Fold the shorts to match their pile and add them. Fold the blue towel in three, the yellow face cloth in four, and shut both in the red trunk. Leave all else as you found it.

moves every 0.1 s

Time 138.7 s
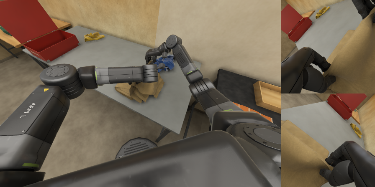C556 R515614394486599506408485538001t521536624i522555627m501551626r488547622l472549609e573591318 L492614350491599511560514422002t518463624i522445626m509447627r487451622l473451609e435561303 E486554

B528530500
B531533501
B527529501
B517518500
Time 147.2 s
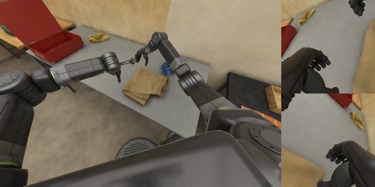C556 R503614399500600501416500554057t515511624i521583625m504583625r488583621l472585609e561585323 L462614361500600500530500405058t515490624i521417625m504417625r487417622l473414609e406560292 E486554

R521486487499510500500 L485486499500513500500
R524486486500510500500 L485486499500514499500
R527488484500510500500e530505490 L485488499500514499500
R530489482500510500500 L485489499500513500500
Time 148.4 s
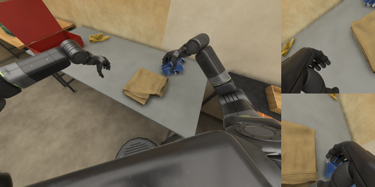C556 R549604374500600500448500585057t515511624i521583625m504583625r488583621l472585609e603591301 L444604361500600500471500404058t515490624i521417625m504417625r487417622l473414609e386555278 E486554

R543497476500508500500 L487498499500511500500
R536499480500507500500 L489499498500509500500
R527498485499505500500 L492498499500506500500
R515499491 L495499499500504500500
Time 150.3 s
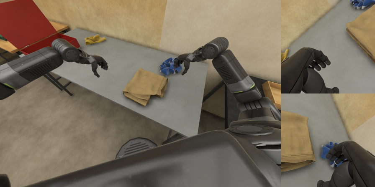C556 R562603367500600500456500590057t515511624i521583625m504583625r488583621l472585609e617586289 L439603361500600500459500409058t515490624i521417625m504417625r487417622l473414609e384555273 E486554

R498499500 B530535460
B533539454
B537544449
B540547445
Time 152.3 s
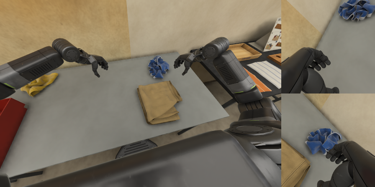C556 R564603367500600500456500590057t515511624i521583625m504583625r488583621l472585609e618586287 L440604361500600500459500409058t515490624i521417625m504417625r487417622l473414609e385555274 E486554

hold
hold
hold
hold
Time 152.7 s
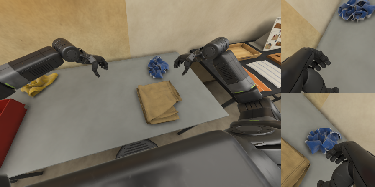C556 R563604367500600500456500590057t515511624i521583625m504583625r488583621l472585609e616586288 L440603361500600500459500409058t515490624i521417625m504417625r487417622l473414609e383555275 E486554

hold
hold
hold
hold
R497499506501496499500t500503500i500497500m500498500r500497500l500496500
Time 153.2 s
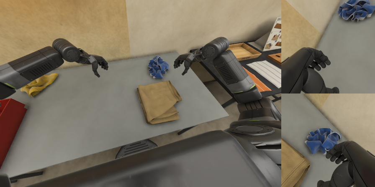C556 R563604367500600500456500590057t515511624i521583625m504583625r488583621l472585609e617586288 L440603361500600500459500409058t515490624i521417625m504417625r487417622l473414609e384555275 E486554

R494500515502492497500t500505500i500495500m500495500r500495500l500495500
R491501523503488496500
R489502526504485496500t501509499i500495500m500498500
R488504526504484495500t500501500i500499500m500499500
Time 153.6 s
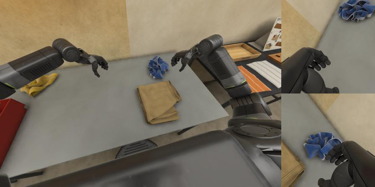C556 R560605376504600504442500581046t515517624i521578625m504578625r488579621l472581609e611587295 L440603361500600500459500409058t515490624i521417625m504417625r487417622l473414609e384555275 E486554

R489505525504484495500t500507500i500496500m500497500
R490506523505484495500t499497500i500501500m500499500
R490507522505484495500t500497500
R489508521504484495500
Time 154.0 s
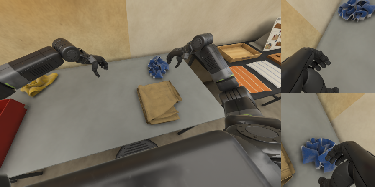C556 R556608387510599511424500565044t515518624i521577625m504577625r488578621l472580609e603587303 L440603361500600500459500409058t515490624i521417625m504417625r487417622l473414609e384555275 E486554

R489509520504484495500
R490509518504484495500
R491510516505484496500
R491511515505484497500
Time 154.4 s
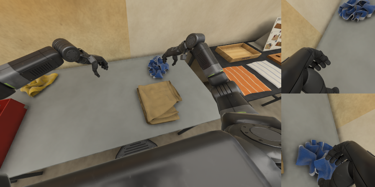C556 R552612395513597519411503546046t515516624i521578625m504577625r488578621l472580609e596587309 L440603361500600500459500409058t515490624i521417625m504417625r487417622l473414609e384555275 E486554

R491512514506484497500
R491514512506484497500
R491517511506484498500
R492517509506485498500
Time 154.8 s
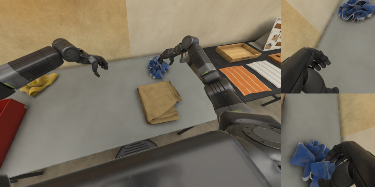C556 R548619402510595529403503524046t515516624i521578625m504577625r488578621l472580609e590587313 L440603361500600500459500409058t515490624i521417625m504417625r487417622l473414609e384555275 E486554

R493515507505487498500
R494513505504490498500
R496509503503492499500
R497505501
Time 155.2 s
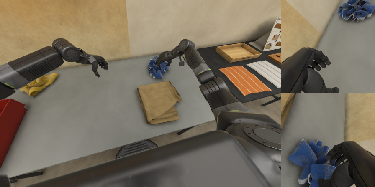C556 R546625405508593536400505509046t515516624i521578625m504577625r488578621l472580609e586588315 L440603361500600500459500409058t515490624i521417625m504417625r487417622l473414609e384555275 E486554

R499500500501499500500
hold
hold
hold
hold
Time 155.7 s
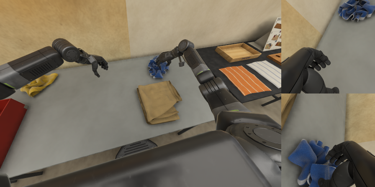C556 R546625405507593537400505508046t515516624i521578625m504577625r488578621l472580609e585588315 L440603361500600500459500409058t515490624i521417625m504417625r487417622l473414609e384555275 E486554

R499504500
R499510501
R499513501
R499512501
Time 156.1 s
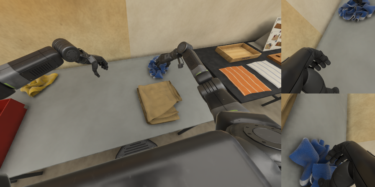C556 R545629406507593537400505508046t515516624i521578625m504577625r488578621l472580609e584589315 L440603361500600500459500409058t515490624i521417625m504417625r487417622l473414609e384555275 E486554

R499512501
R499511501
R499506500
R499501499
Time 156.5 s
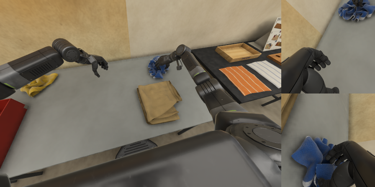C556 R545634406507593537400505508046t515516624i521578625m504577625r488578621l472580609e582590315 L440603361500600500459500409058t515490624i521417625m504417625r487417622l473414609e384555275 E486554

R500499499
hold
Rt500503500i500498500m500498500r500498500l500496500
Rt500505500i500495500m500495500r500495500l500493500
hold
Rt500504500i500495500m500495500r500495500l500494500
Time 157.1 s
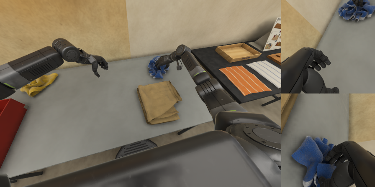C556 R545634407507593537400505508038t515520624i521574625m504573625r488575621l472574609e582590315 L440603361500600500459500409058t515490624i521417625m504417625r487417622l473414609e384555275 E486554

Rt500503500i500496500m500496500r500495500l500494500
Rt500503500i500496500m500496500r500495500l500495500
Rt500503500i500496500m500496500r500495500l500495500
Rt500504500i500496500m500496500r500496500l500495500
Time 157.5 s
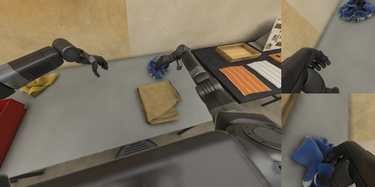C556 R545634407507593537400505508030t515523624i521569625m504568625r488569621l472568609e582590315 L440603361500600500459500409058t515490624i521417625m504417625r487417622l473414609e384555275 E486554

Rt500504500i500496500m500496500r500495500l501495500
Rt500504500i500496500m500495500r500496500l501495500
Rt500504500i500496500m500495500r500496500l500495500
Rt500504500i500495500m500495500r500496500l500496500
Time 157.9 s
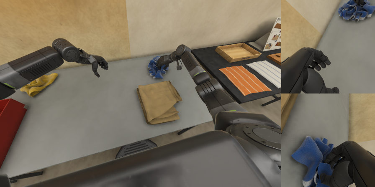C556 R545634407507593537400505508020t515528624i521564625m504563625r488563621l473562609e582590315 L440603361500600500459500409058t515490624i521417625m504417625r487417622l473414609e384555275 E486554

Rt500504500i500495500m500495500r500496500l500496500
Rt499504500i500495500m500495500r500495500l500496500
Rt499505500i500495500m500495500r500495500l500496500
Rt500505500i500495500m500495500r500495500l500496500
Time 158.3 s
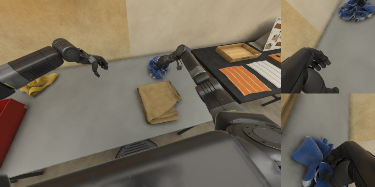C556 R545634407507593537400505508010t515532624i521558625m504557625r488557622l472556609e582590315 L440603361500600500459500409058t515490624i521417625m504417625r487417622l473414609e384555275 E486554

Rt500505500i500495500m500495500r500495500l500495500
Rt500505500i500495500m500495500r500495500l500495500
Rt500506500i500494500m500494500r500495500l500495500
Rt500507500i500494499m500494500r500495500
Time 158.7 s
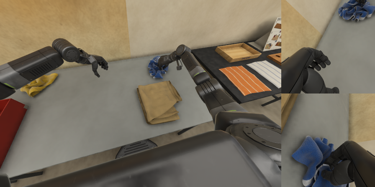C556 R545634407507593537400505508002t515535625i521553626m504552626r488552622l472551609e582590315 L440603361500600500459500409058t515490624i521417625m504417625r487417622l473414609e384555275 E486554

Ri500494498m500494499r500495500
Rt502521493i499489496m500493496
Rt504536483i498481491m501488493
Rt507547473i497474487m502485491
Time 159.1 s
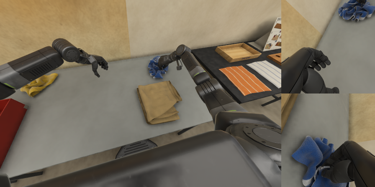C556 R545634407507593537400505508000t514536626i521551626m504551627r488547622l472549609e582590315 L440603361500600500459500409058t515490624i521417625m504417625r487417622l473414609e384555275 E486554

hold
R500499499
Rt507544475m503486492
hold
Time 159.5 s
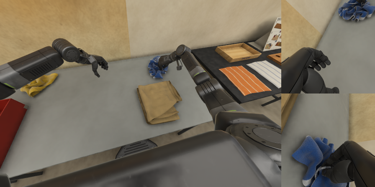C556 R545634407507593537400505508000t514539625i522551626m503550626r488547622l472549609e582590315 L440603361500600500459500409058t515490624i521417625m504417625r487417622l473414609e384555275 E486554

R500498499m503486492
R501498499
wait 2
R500499499
hold
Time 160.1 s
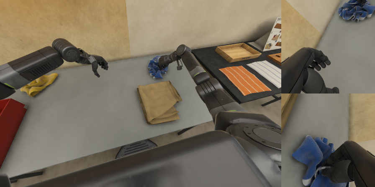C556 R546634407507593537400505508000t515539625i522551626m504550627r488547622l472549609e582590315 L440603361500600500459500409058t515490624i521417625m504417625r487417622l473414609e384555275 E486554

R500499499
hold
R501499499
hold
hold
R500498499
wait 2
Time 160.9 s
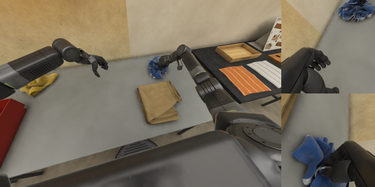C556 R546634407507593537400504508000t515539625i522551626m504550627r488547622l472549609e582590315 L440603361500600500459500409058t515490624i521417625m504417625r487417622l473414609e384555275 E486554

hold
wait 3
R499492499
R499484499
R499477499
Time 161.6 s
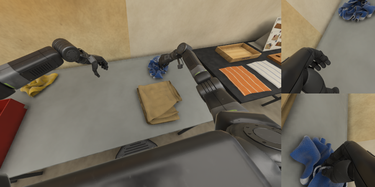C556 R546631407507593537400505508000t515539625i522551626m504550627r488547622l472549609e583589315 L440603361500600500459500409058t515490624i521417625m504417625r487417622l473414609e384555275 E486554

R498473498
R498471498
R498472499
R499477499
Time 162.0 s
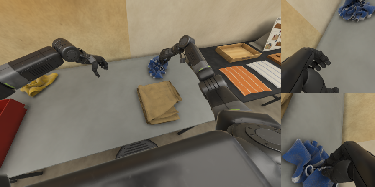C556 R545619407507593537400504508000t515539625i522551626m504550627r488547622l472549609e584586317 L440603361500600500459500409058t515490624i521417625m504417625r487417622l473414609e384555275 E486554

R499483499
R499491498
hold
R500499499
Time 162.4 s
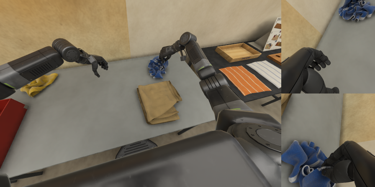C556 R545616406507593537400505508000t515539625i522551626m504550627r488547622l472549609e585584317 L440603361500600500459500409058t515490624i521417625m504417625r487417622l473414609e384555275 E486554

hold
hold
hold
R498487499500500502500
R497475499501501505500
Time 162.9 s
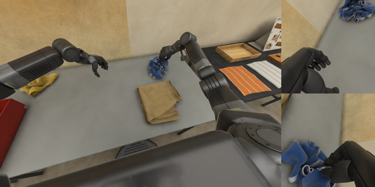C556 R545615407506593537400504508000t515539625i522551626m504550627r488547622l472549609e584584317 L440603361500600500459500409058t515490624i521417625m504417625r487417622l473414609e384555275 E486554

R496463499502502507500
R496458498502503509500
R494454498502503510500
R493455498501503510500
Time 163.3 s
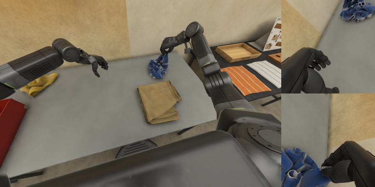C556 R543598407496592539401491512000t515539625i522551626m504550627r488547622l472549609e586581318 L440603361500600500459500409058t515490624i521417625m504417625r487417622l473414609e384555275 E486554

R492455499501503509500
R492455499502503510500
R491455498502503510500
R490456498503503511500
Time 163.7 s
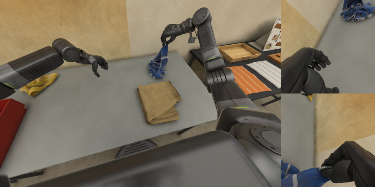C556 R539580407485590542404477516000t515539625i522551626m504550627r488547622l472549609e586577320 L440603361500600500459500409058t515490624i521417625m504417625r487417622l473414609e384555275 E486554

R489456498504502511500
R488456499504501511500e497489505
R487456499504501511500
R487457499504502511500
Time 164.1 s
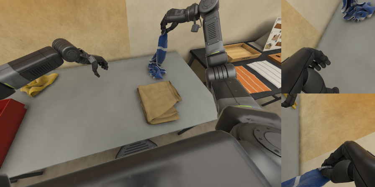C556 R534562407472584547409461516000t515539625i522552626m504550627r488547622l472549609e585573322 L440603361500600500459500409058t515490624i521417625m504417625r487417622l473414609e384555275 E486554

R486458498504502511500
R485457498504502512500
R484457497504502512500
R484457497504502511500
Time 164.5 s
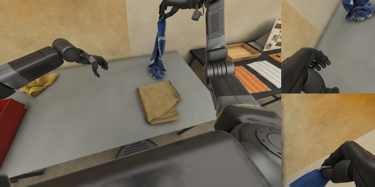C556 R527544407460576552418445516000t515539625i522552626m504550627r488547622l472549609e581570324 L440604361500600500459500409058t515490624i521417625m504417625r487417622l473414609e384555275 E486554

R484459496504502511500
R483459495504501511500
R483459494504502511500
R482459493503504511500
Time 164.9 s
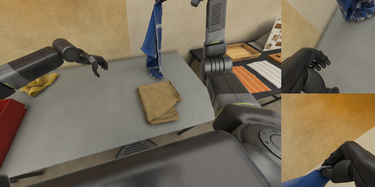C556 R521529406451567556426434515000t515539625i522552626m504551627r488547622l472549609e577566326 L440603361500600500459500409058t515490624i521417625m504417625r487417622l473414609e384555275 E486554

R481460493503505510500
R480460493503505510500
R479461492502504510500
R478461492502504510500
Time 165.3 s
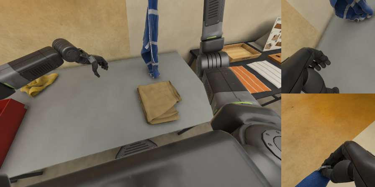C556 R512510403445556562440422517000t515539625i522552626m504551627r488547622l472549609e571563328 L440603361500600500459500409058t515490624i521417625m504417625r487417622l473414609e384555275 E486554

R478461492502505509500
R477462491502505509500 L500499499
R478465492502504509500
R480469493502503509500
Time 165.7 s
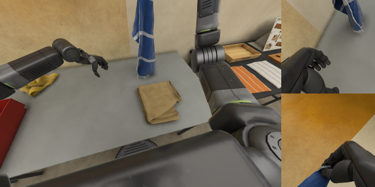C556 R504496401443549566450415519000t515539625i522551626m504551627r488547622l472549609e564557330 L440604361500600500459500409058t515490624i521417625m504417625r487417622l473414609e384555275 E486554

R484474494502503507500
R488481495502503505500
R494489496
hold
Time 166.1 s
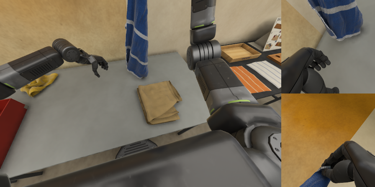C556 R497486399441542570459411519000t515539625i522551626m504551627r488547622l472549609e559554331 L440604361500600500459500409058t515490624i521417625m504417625r487417622l473414609e384555275 E486554

hold
R501499499
hold
hold
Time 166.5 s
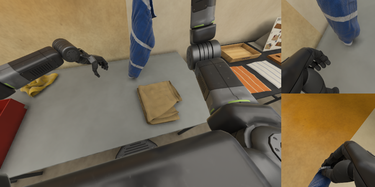C556 R497486399442542570459411519000t515539625i522551626m504551627r488547622l472549609e559554331 L440604361500600500459500409058t515490624i521417625m504417625r487417622l473414609e384555275 E486554

hold
hold
hold
hold
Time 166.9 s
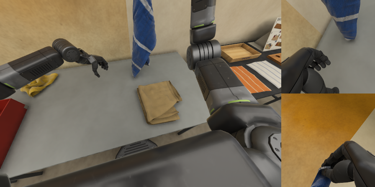C556 R497486399442542570459411519000t515539625i522551626m504551627r488547622l472549609e559554331 L440604361500600500459500409058t515490624i521417625m504417625r487417622l473414609e384555275 E486554

hold
hold
hold
hold
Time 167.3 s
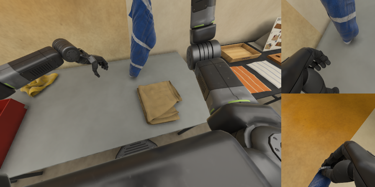C556 R497486399442542570459411519000t515539625i522551626m504551627r488547622l472549609e559554331 L440604361500600500459500409058t515490624i521417625m504417625r487417622l473414609e384555275 E486554

hold
hold
hold
hold
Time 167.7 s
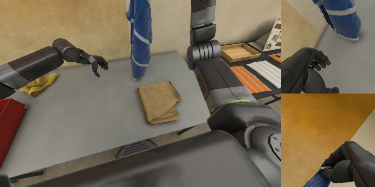C556 R497486399442542570459411519000t515539625i522551626m504551627r488547622l472549609e559554331 L440604361500600500459500409058t515490624i521417625m504417625r487417622l473414609e384555275 E486554

hold
hold
hold
hold
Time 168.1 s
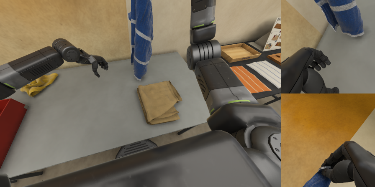C556 R497486399442542570459411519000t515539625i522551626m504551627r488547622l472549609e559554331 L440604361500600500459500409058t515490624i521417625m504417625r487417622l473414609e384555275 E486554

hold
hold
hold
hold
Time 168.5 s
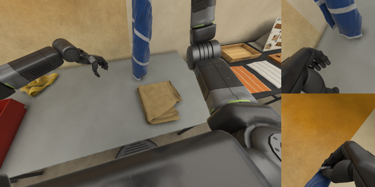C556 R497486399442542570459411519000t515539625i522551626m504551627r488547622l472549609e559554331 L440604361500600500459500409058t515490624i521417625m504417625r487417622l473414609e384555275 E486554

hold
hold
hold
hold
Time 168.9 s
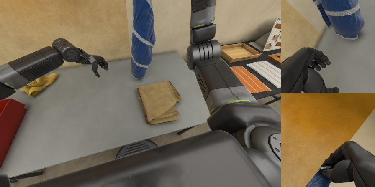C556 R497486399442542570459411519000t515539625i522551626m504551627r488547622l472549609e559554331 L440604361500600500459500409058t515490624i521417625m504417625r487417622l473414609e384555275 E486554

hold
hold
hold
hold
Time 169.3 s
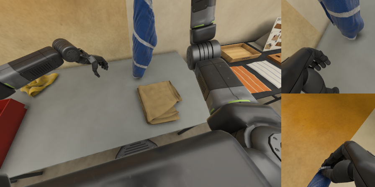C556 R497486399442542570459411519000t515539625i522551626m504551627r488547622l472549609e559554331 L440604361500600500459500409058t515490624i521417625m504417625r487417622l473414609e384555275 E486554

hold
hold
hold
hold
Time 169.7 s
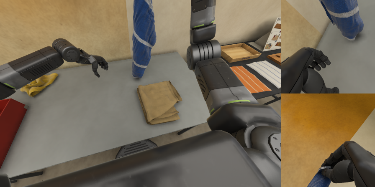C556 R497486399442542570459411519000t515539625i522551626m504551627r488547622l472549609e559554331 L440604361500600500459500409058t515490624i521417625m504417625r487417622l473414609e384555275 E486554

hold
hold
hold
hold
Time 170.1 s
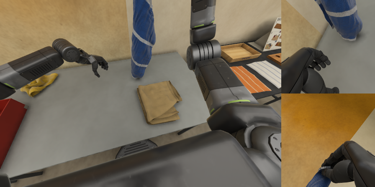C556 R497486399442542570459411519000t515539625i522551626m504551627r488547622l472549609e559554331 L440604361500600500459500409058t515490624i521417625m504417625r487417622l473414609e384555275 E486554

hold
hold
hold
hold
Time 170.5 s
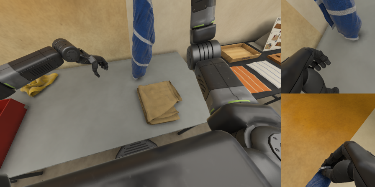C556 R497486399442542570459411519000t515539625i522551626m504551627r488547622l472549609e559554331 L440604361500600500459500409058t515490624i521417625m504417625r487417622l473414609e384555275 E486554

hold
hold
hold
hold
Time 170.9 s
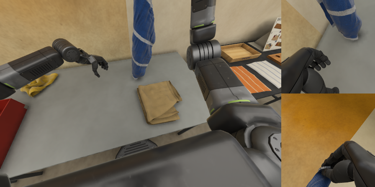C556 R497486399442542570459411519000t515539625i522551626m504551627r488547622l472549609e559554331 L440604361500600500459500409058t515490624i521417625m504417625r487417622l473414609e384555275 E486554

hold
hold
hold
hold
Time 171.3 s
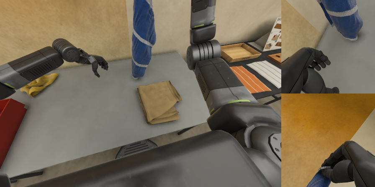C556 R497486399442542570459411519000t515539625i522551626m504551627r488547622l472549609e559554331 L440604361500600500459500409058t515490624i521417625m504417625r487417622l473414609e384555275 E486554

hold
hold
hold
hold
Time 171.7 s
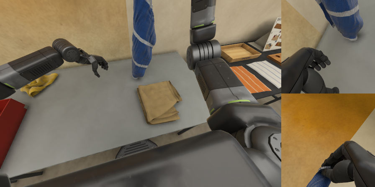C556 R497486399442542570459411519000t515539625i522551626m504551627r488547622l472549609e559554331 L440604361500600500459500409058t515490624i521417625m504417625r487417622l473414609e384555275 E486554

hold
hold
hold
hold
